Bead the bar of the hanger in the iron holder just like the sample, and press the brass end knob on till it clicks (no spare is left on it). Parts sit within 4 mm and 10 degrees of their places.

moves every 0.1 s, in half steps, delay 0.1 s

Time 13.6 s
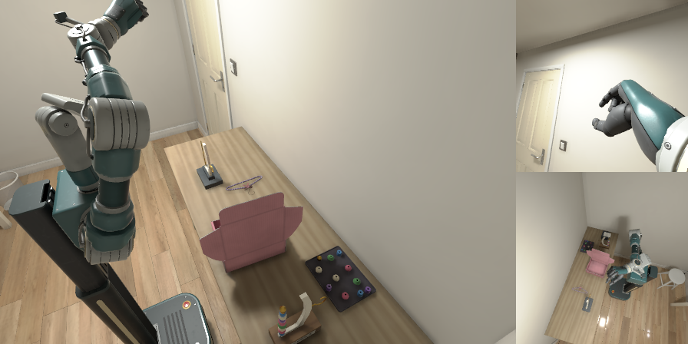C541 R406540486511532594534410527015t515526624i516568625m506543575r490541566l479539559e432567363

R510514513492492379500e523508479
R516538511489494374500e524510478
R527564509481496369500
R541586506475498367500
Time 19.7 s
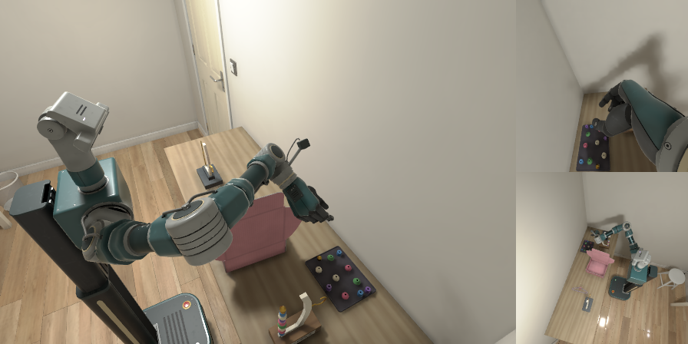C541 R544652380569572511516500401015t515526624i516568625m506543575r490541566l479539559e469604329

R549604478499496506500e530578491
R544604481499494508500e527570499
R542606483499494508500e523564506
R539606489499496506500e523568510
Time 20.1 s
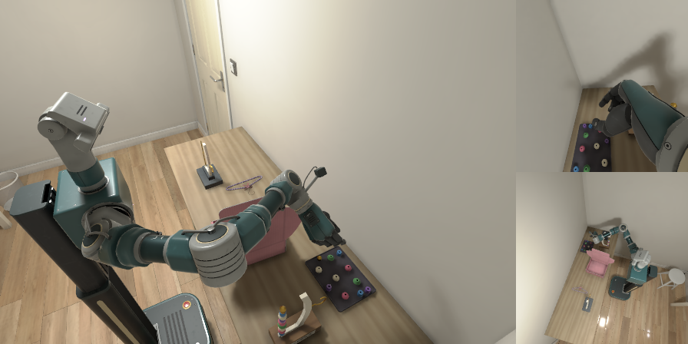C541 R555673375564575512519500402015t515526624i516568625m506543575r490541566l479539559e476619327

R534610490499496506500e522572514
R532612491499496506500e519562522
R532610493499494506500e517556529
R530610493499496508500
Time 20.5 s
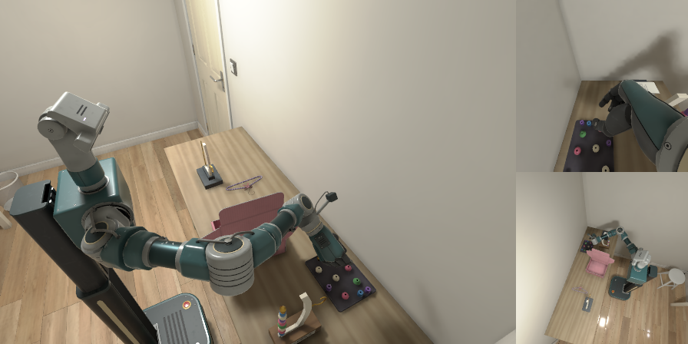C541 R563695373560579513522500402015t515526624i516568625m506543575r490541566l479539559e480632330

R530612493499496508500
R532610493499496508500
R531608495499496506500
R529602495499496506500
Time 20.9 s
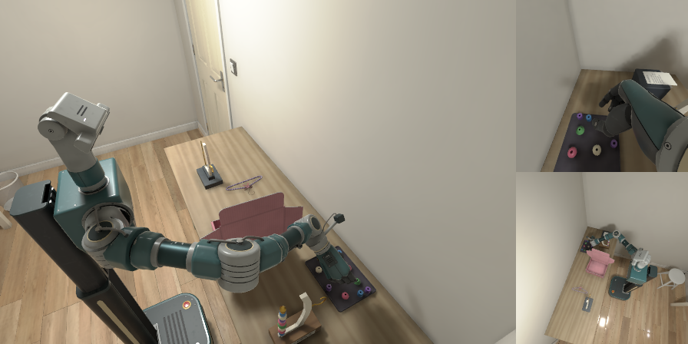C541 R569718372555582514525500403015t515526624i516568625m506543575r490541566l479539559e483644338

R525588496
R523564498
R512534500
hold
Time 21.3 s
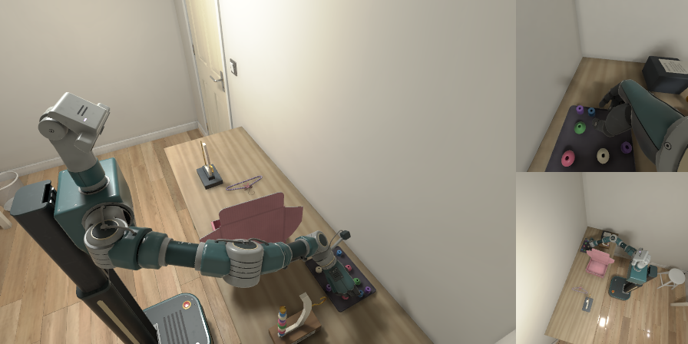C541 R576738370553584515526500404015t515526624i516568625m506543575r490541566l479539559e483658348

hold
hold
hold
hold
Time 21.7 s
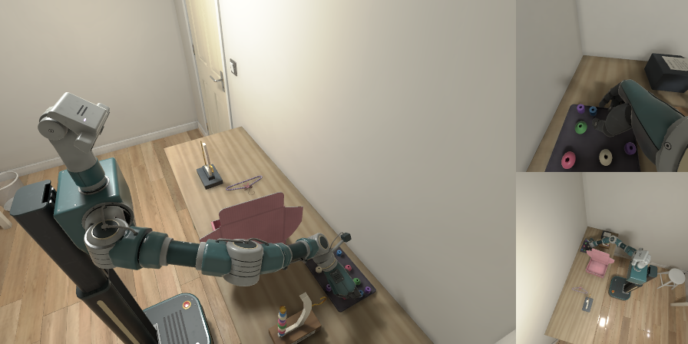C541 R576738370553584515526500404015t515526624i516568625m506543575r490540566l479539559e483658348

R508504499
R519510497
R523516496
R519516495
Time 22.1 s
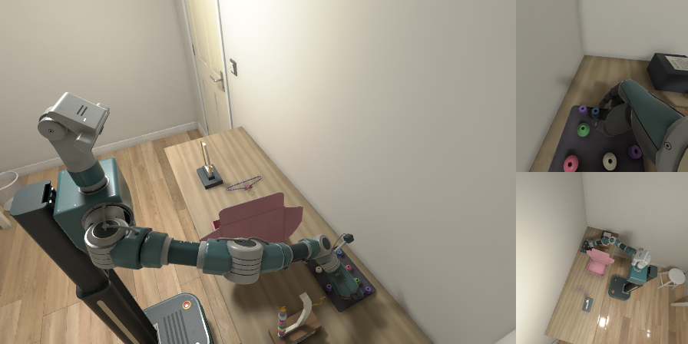C541 R579740370553584515526501403015t515526624i516568625m506543575r490541566l479539559e483660350

R511520496
R502520498t500504500i500498500
R498516500498500500500t500506500i500496500
R496506501t500506500i500496500
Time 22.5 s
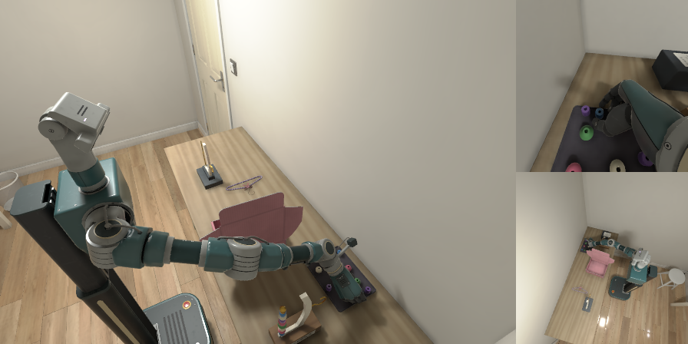C541 R582744369553584515526501404013t515527625i516567625m506543575r490541566l479539559e482666356

R496502501t500505500i500495500
Rt500502500i500499500
Rt500503499i500496499m500500499r500500499
Rt501507497i501492497m500500497r500500497l500500497
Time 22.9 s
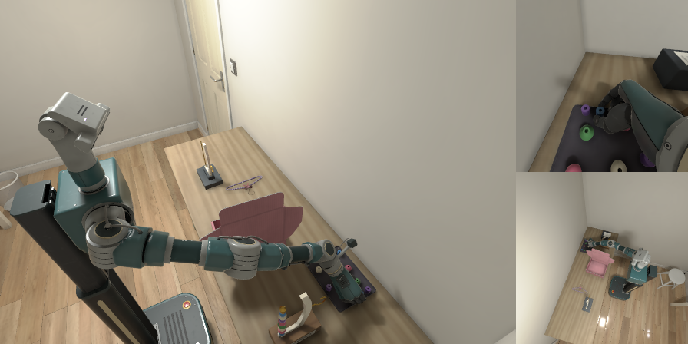C541 R582745369553584514526500403006t515532625i516564626m506543575r490540566l479539559e481668358

Rt500504498i500495498l501500497
Rt500504499i501494499m500500497r500500497
R494496501m500500497r500500497l501501498
R492494501t500505499m500500497l500500498
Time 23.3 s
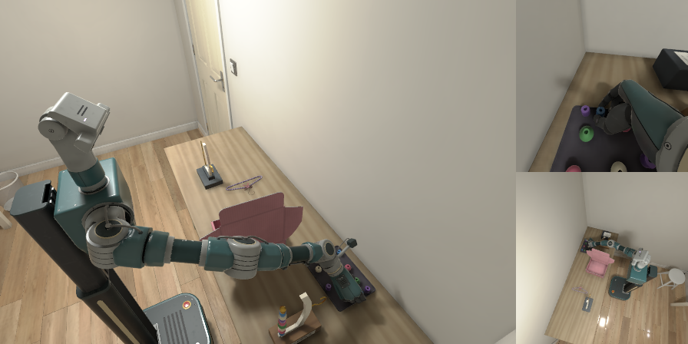C541 R582745369553584514526500403005t515533624i516563625m506543571r490540563l479539557e481668358

Ri500494498m500500497r500500497l500500498
Rt500506499i500493498m500500497l500500498
Rm500500497r500501498
Rt501507498m500500497r500501498l500501498
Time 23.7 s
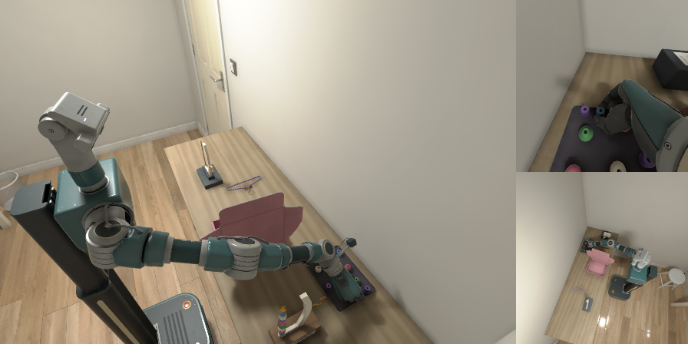C541 R581745370553584514526500404005t515533624i515562625m507544567r490540560l479540554e481667357

Rt501508498m500501498
R496484499i501493498m500501498r499501498
R496462499m500501498l500501499
R495434503
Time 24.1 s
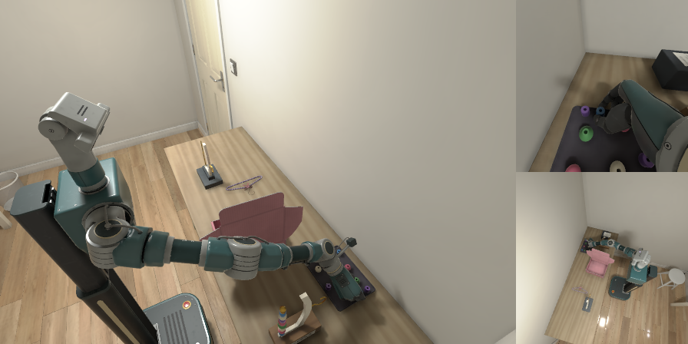C541 R582744370553584514526500404005t515533624i515562625m507544565r490542558l478541552e482667356

R494414513t501508498i501492498r500501499l500501499
R494400525m500500499r500501499
R492392533t501510497i501491497
R491388539500498500500t501511497i502489497r500501499
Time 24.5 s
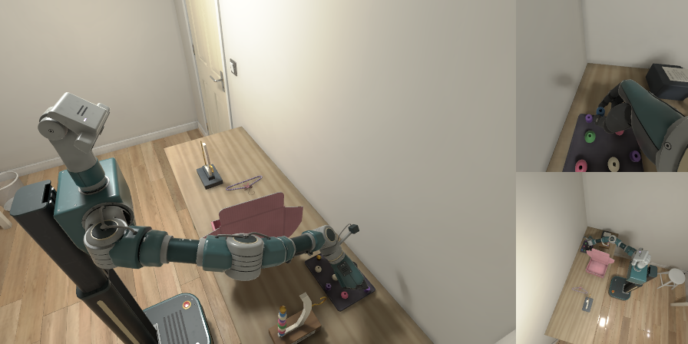C541 R581727373553584514526500404005t515534624i515562625m507545563r490543557l478542551e484655350

R491388539t501512496i502488496
R491390539
R493394539
R491404541502498502500e499452518
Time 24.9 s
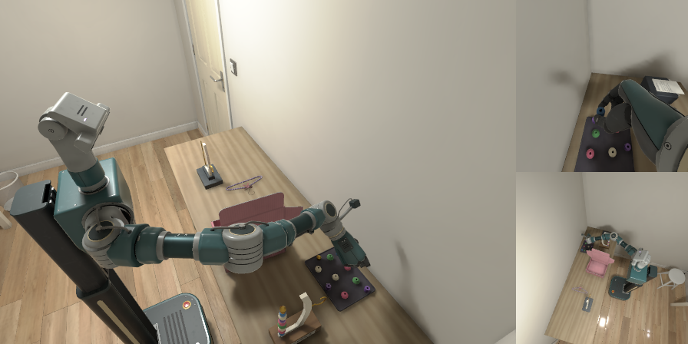C541 R580705380553584515527500404004t515534624i516562625m507545563r490543556l478542551e484643348

R489418541
R485428538
R483434542
R482438546
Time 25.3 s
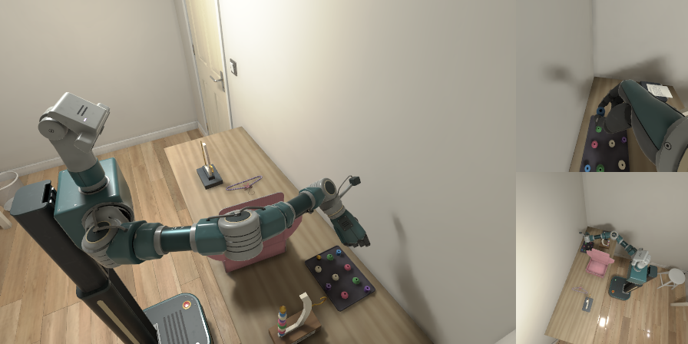C541 R578689388552584516528500404004t515534624i516562625m507545563r490543556l478542551e484634351

R479444549
R475448552
R472454556
R469458560500498498500
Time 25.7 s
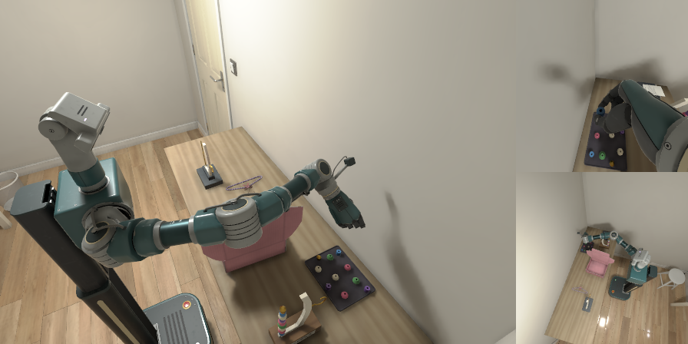C541 R573677399552584516528500404004t515534624i516562625m507545563r490543556l478542551e482627357

R465466561
R462470566
R459474570
R457480574
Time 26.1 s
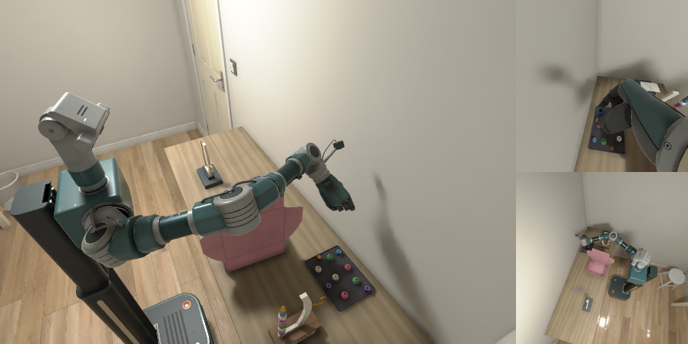C541 R567671410552584516529500404004t515534624i516562625m507545563r490543556l478542551e482624362

R452484577
R448488576500498500500
R447490572
R445494561
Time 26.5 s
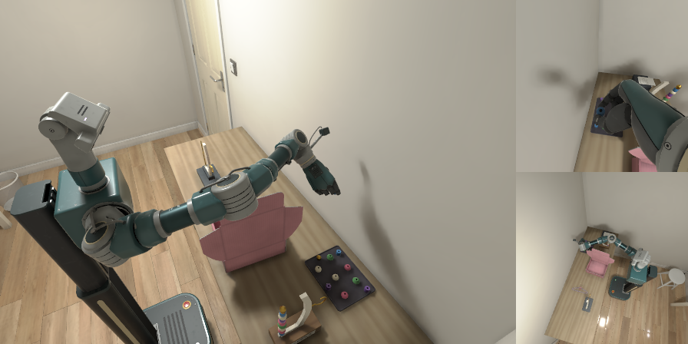C541 R557668427552584516530500405004t515534624i516562625m507545563r490543556l478542551e479622374

R444498553
R443500545
R440504540
R437508536
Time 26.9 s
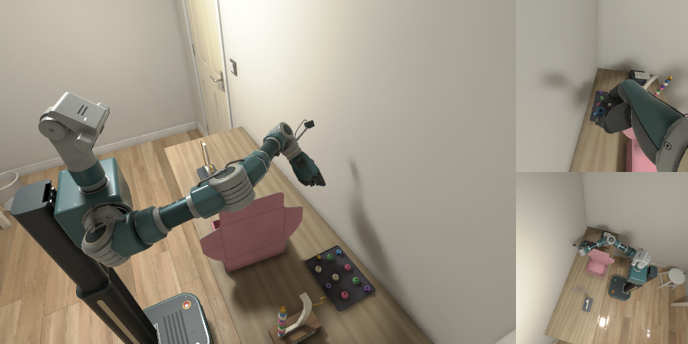C541 R548668435552584516530500405004t515534624i516562625m507545563r490543556l478542551e478622378

R432512529500498500500
R431514522
R428516516
R427518510500500502500
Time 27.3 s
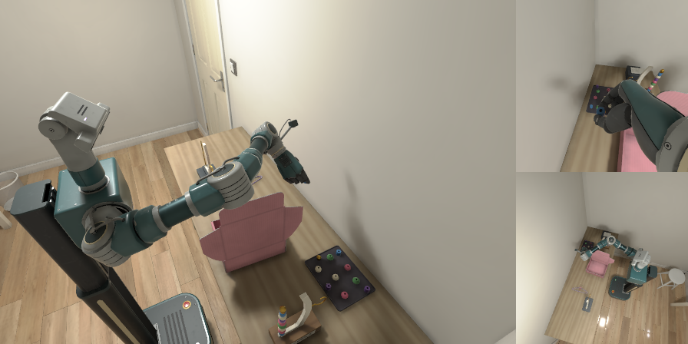C541 R535671440552584517531500405004t515534624i516562625m507545563r490543556l478542551e477620379

R424522503
R418526496
R406532492500498500500
R397536488e498490498
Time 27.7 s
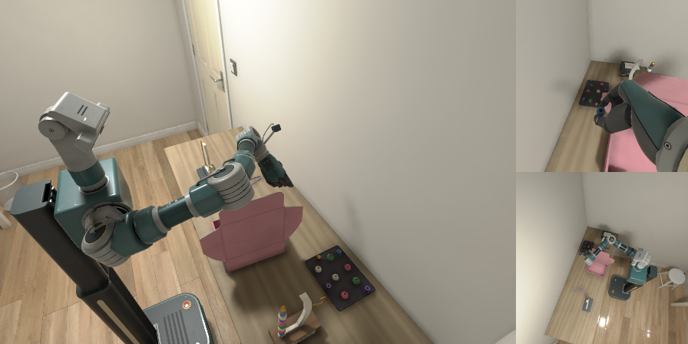C541 R519676440552584517531500405004t515534624i516562625m507545563r490543556l478542551e477620378

R391540487e493480507
R395538488e487476516
R402534489500500502500e484476522
R429526489e489486518
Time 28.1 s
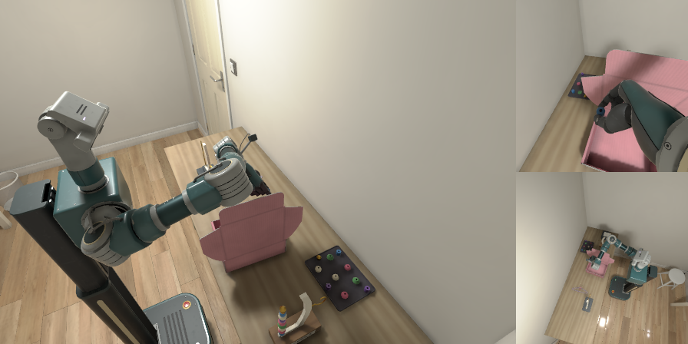C541 R499683437552584517532500405004t515534624i516562625m507545563r490543556l478542551e476617378

R464512496
R490504498
hold
hold
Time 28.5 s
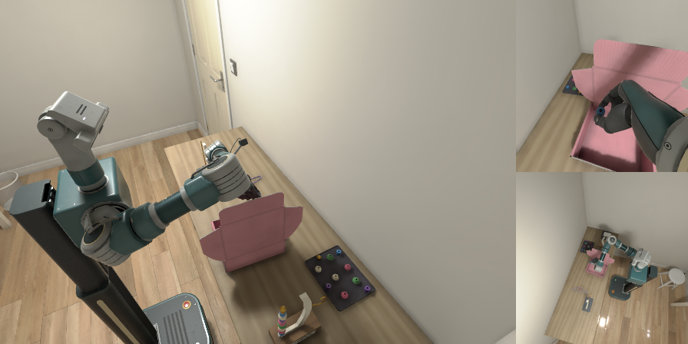C541 R492686436551584517532500405004t515534624i516562625m507545563r490543556l478542551e475615380

hold
hold
R498500502
R500502502
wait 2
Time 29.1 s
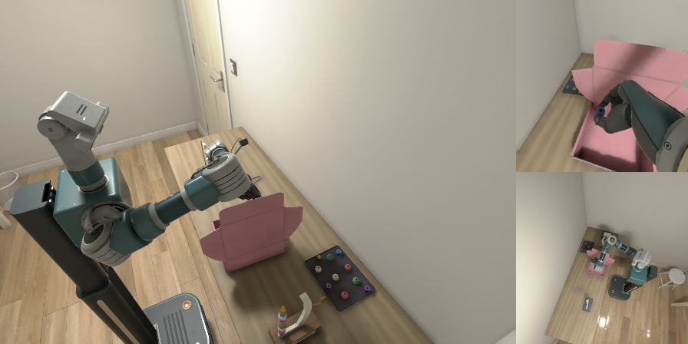C541 R493686436551584517532500405004t515534624i516562625m507545563r490543556l478542551e475615380

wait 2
B498504501
B496511502
B492520504
B489529506
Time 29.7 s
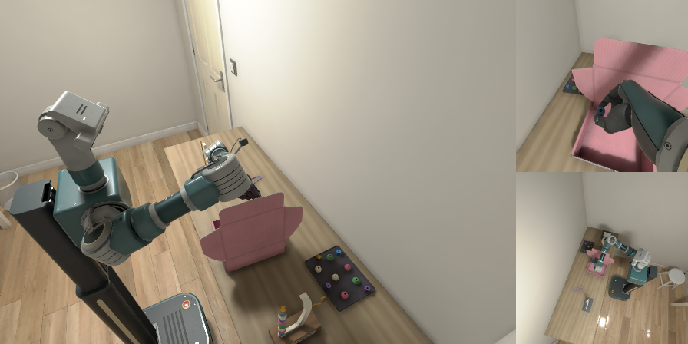C541 R492686437551584518532500405004t515534624i516562625m507545563r490543556l478542551e474615382

B486538508
B483546509
B481552510
B478557511
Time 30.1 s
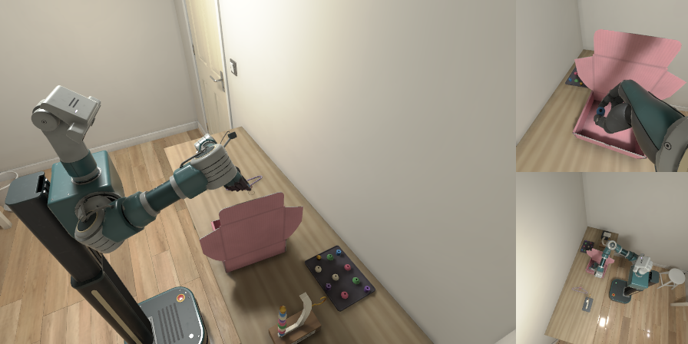C541 R477686453551584519534500406004t515534624i516562625m507545563r490543556l478542551e459615399

B477562512
B475566513
B474569514
B473571514
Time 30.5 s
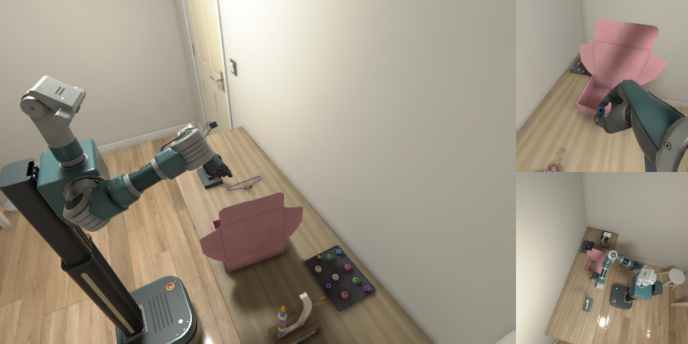C541 R459686471550584520537500407004t515534624i516562625m507545563r490543556l478542551e444615415

B473571514
B473571514
B473569514
B474567513
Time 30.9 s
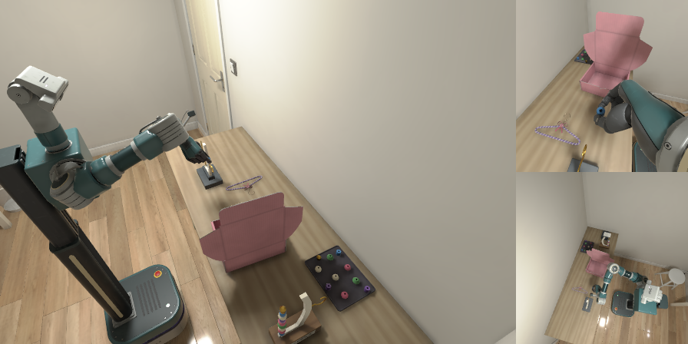C541 R433686496549584522540500409004t515534624i516562625m507545563r490543556l478542551e421615439

B476563512
Rt502511496 B478559512
R498500499 B480553511
B482546509
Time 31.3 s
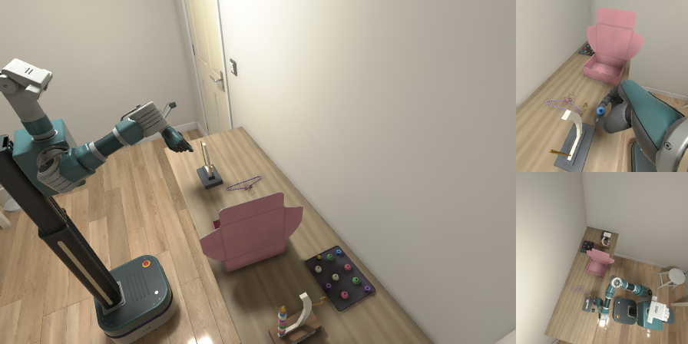C541 R409686517549584524544500410004t515534624i516562625m507545563r490543556l478542551e399615459

B485539507
B488531506
B492523505
B495514503
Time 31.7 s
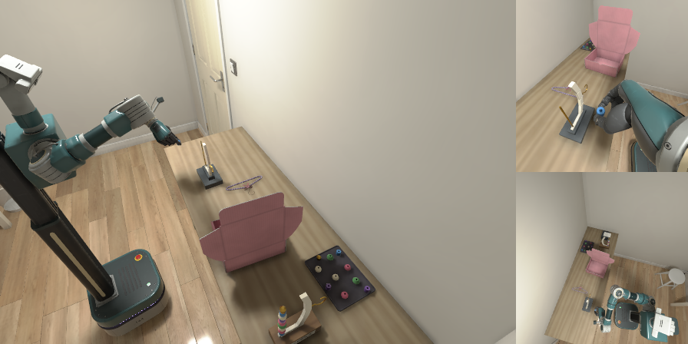C541 R393686530548584525546500411004t516534624i516562625m507545563r490543556l478542551e384615472

hold
hold
hold
hold
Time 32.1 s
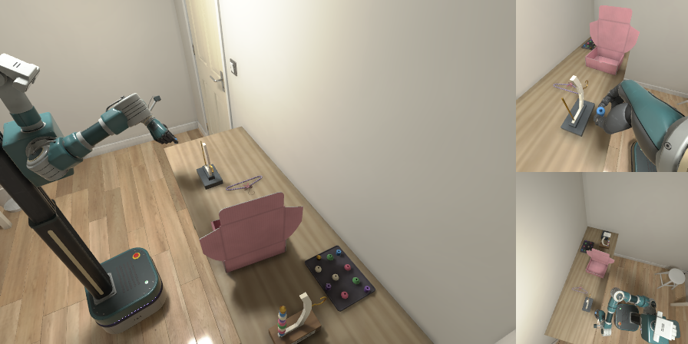C541 R390686533548584525546500411004t516534624i516562625m507545563r490543556l478542551e381615475

hold
hold
hold
hold
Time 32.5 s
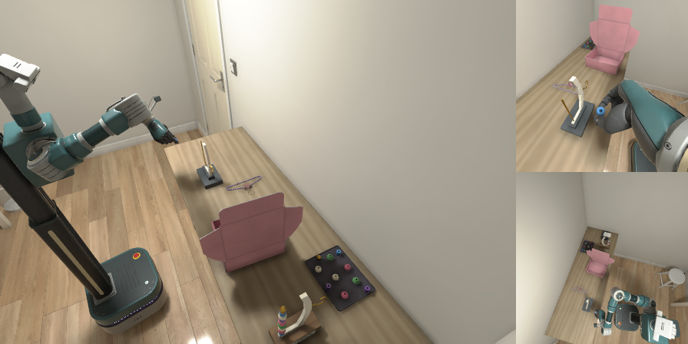C541 R390686533548584525546500411004t516534624i516562625m507545563r490543556l478542551e381615475

R501500503
R523502512
R548504525
R572506535500498500500
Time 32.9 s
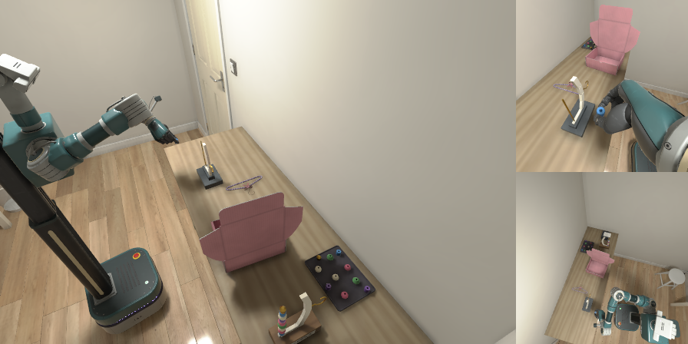C541 R392686534548584525546500411004t516534624i516562625m507545563r490543556l478542551e382616475

R581506541501496498500
R571504535
R550502526
R525500513
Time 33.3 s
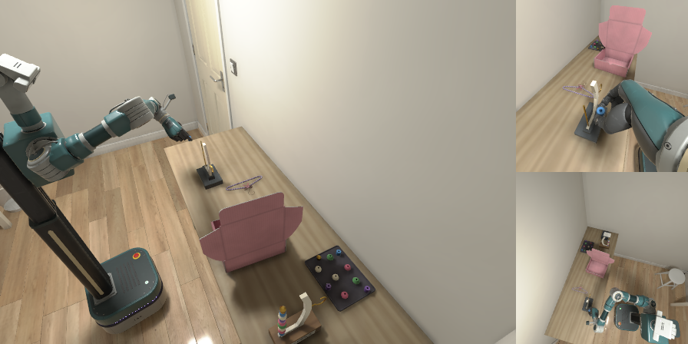C541 R407688541548584526547500412004t516534624i516562625m507545563r490543556l478542551e382619477

hold
hold
hold
hold
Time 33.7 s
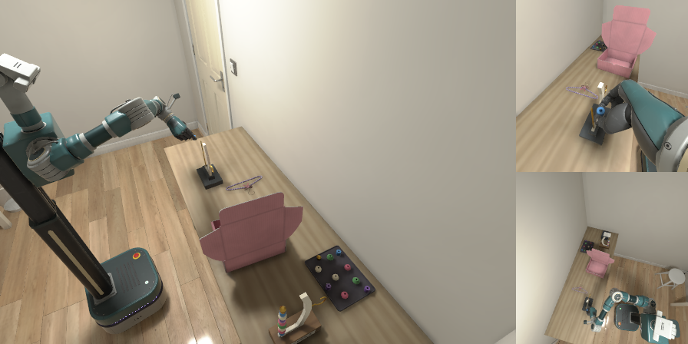C541 R410688543548584526548500412004t516534624i516562625m507545563r490543556l478542551e382620477

R516500503
R532500505
R535502503
R523502501
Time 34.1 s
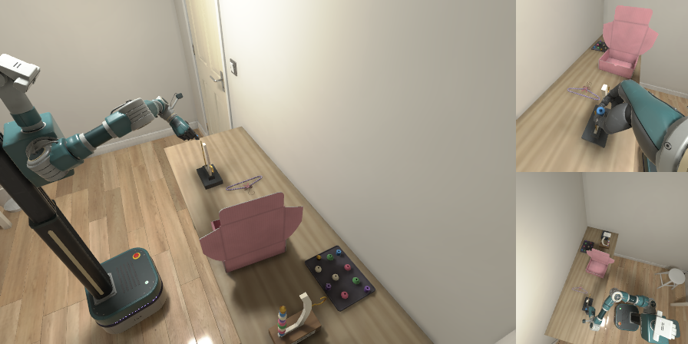C541 R415688543548584526547500412004t516534624i516562625m507545563r490543556l478542551e382620477

R510504501
R503506499
R501508498
R501506498
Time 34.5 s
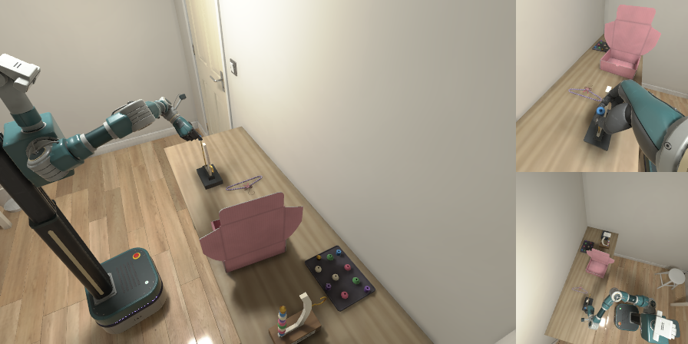C541 R417689543548584526548500412004t516534624i516562625m507545563r490543556l478542551e383622477

R501506498
R499508497
R498508499
R497506501
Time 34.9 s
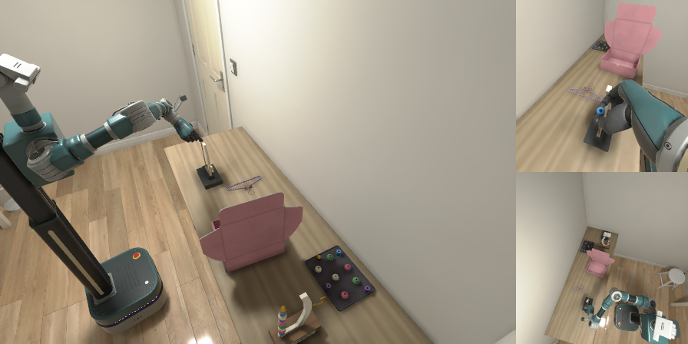C541 R418691543548584526548500412004t516534624i516562625m507545563r490543556l478542551e383623477

R496504501
Rt500511497
hold
hold
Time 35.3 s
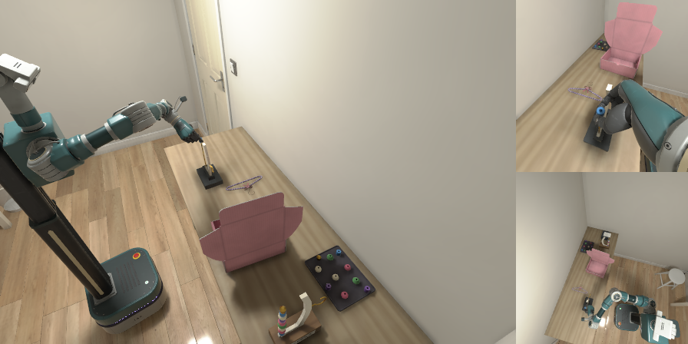C541 R418692543548584526548500412004t515534624i516562625m507545563r490543556l478542551e383623477

R497522501
R497548501
R497576501498500499500
R498588499e506568513
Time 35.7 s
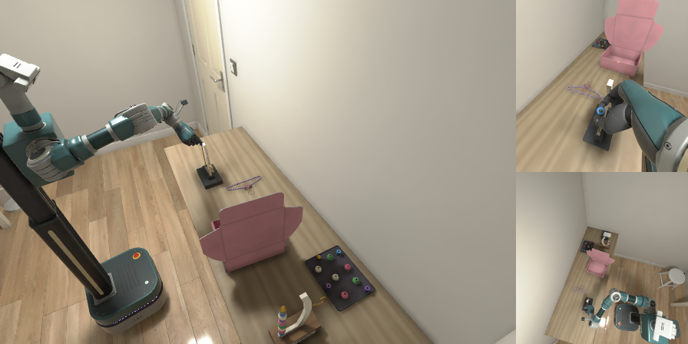C541 R418698543548584526548500412004t515533624i516561625m507545563r490543556l478542551e383626478

R496598499e507582511
R496600499e502582513
R496596501
R494590500
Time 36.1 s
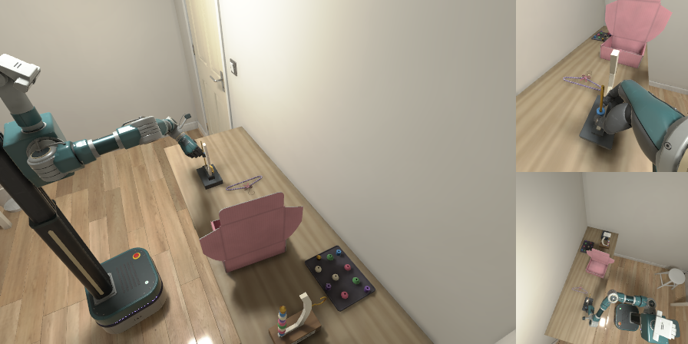C541 R418720543548584525547500412004t515533624i516561625m507545563r490543556l478542551e384643482

R496574499e495566502
R498556499
R498532499
hold
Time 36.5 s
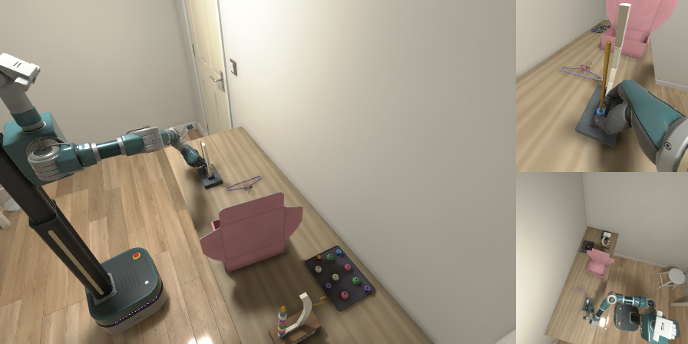C541 R418732543548584526547500412005t515533624i516561625m507545563r490543556l478542551e383652482

hold
hold
hold
Rt501509498i501492498
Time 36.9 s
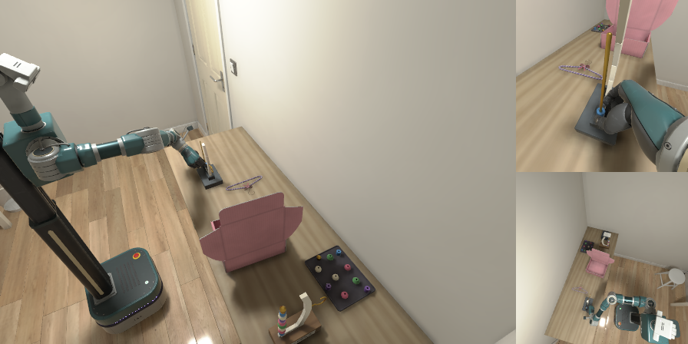C541 R418732543548584526547500412005t515533624i516561625m507545563r490543556l478542551e383653483

R498500499t500503499i500497499
Rt500499500i500501500
Rt500499500i500501500
Rt500498500i500502500
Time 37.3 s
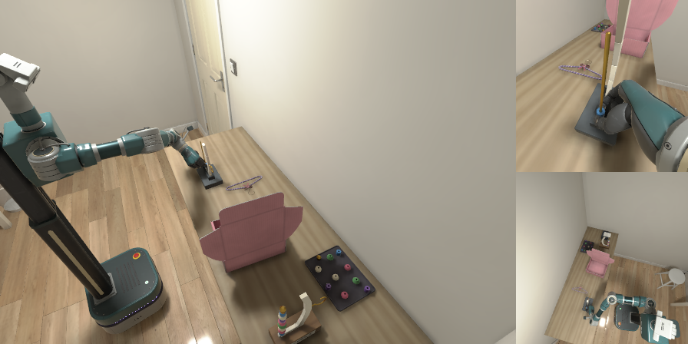C541 R418733543548584526547500412007t515532624i515563625m507545563r490543556l478542551e383653483

Rt500498500i500502500
Rt500493500i500506500m500500502r500499501l500499501
R496498501t500493500r500500503l500500503
R479494493m500498507r500499504l500499504
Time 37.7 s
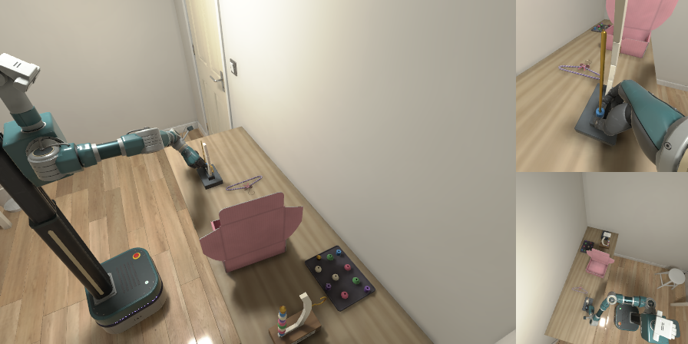C541 R418733543548584526547500412013t515527624i515567625m507545564r490543557l478541552e383653483

R460488482i500502500m500498508r500497505l501497504
R448478474m500499507r500498506l501498505
R448470474m499501505
R447454475m500500502
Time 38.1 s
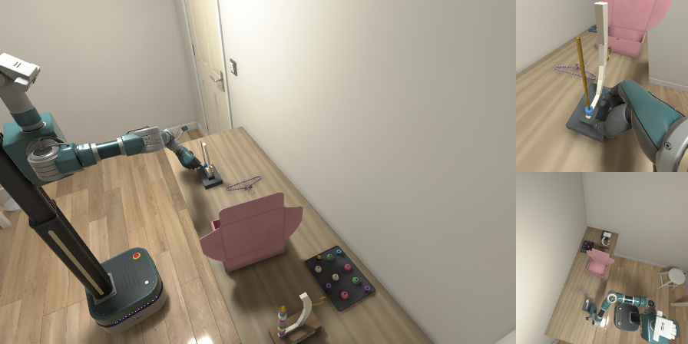C541 R411730539548584526547500412018t515524624i515570625m507543572r490540563l478539557e384651480

R445438477m500501502r500500502l500500502
R443420476
R443408476
R445400477
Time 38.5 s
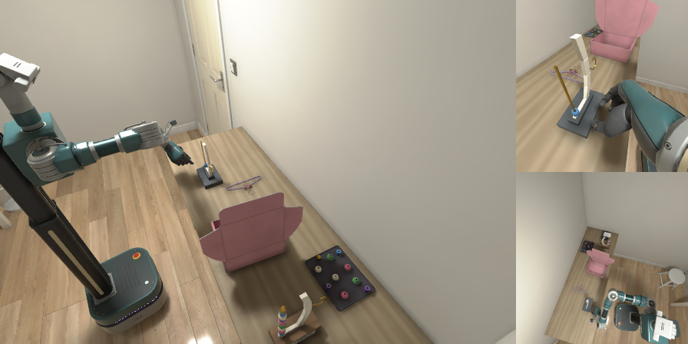C541 R399714533548584526548500412018t515524624i515570625m507544574r490540566l478539560e387640476

R446398479e495422490
R450404481e487412495
R455414484e479408499
R468444489e484436499
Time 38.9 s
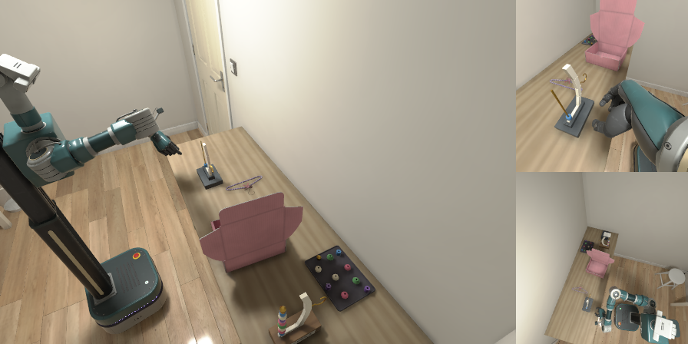C541 R390697529548584526548500412018t515524624i515570625m507544574r490540566l478539560e386628474

R483474494
hold
hold
hold
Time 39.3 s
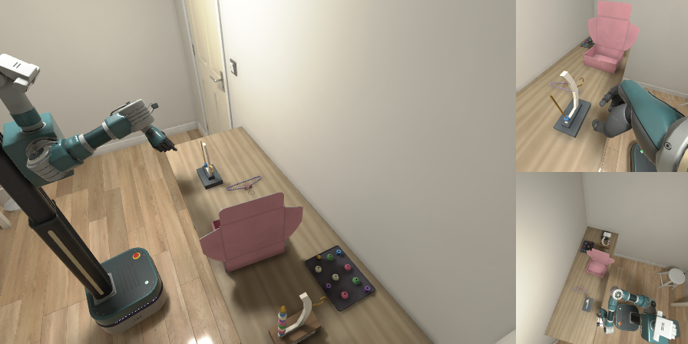C541 R387692528548584526547500412018t515524624i515570625m507544574r490540566l478539560e384620474

B500499500
B502495499
B504489498
R500500500 B506482496
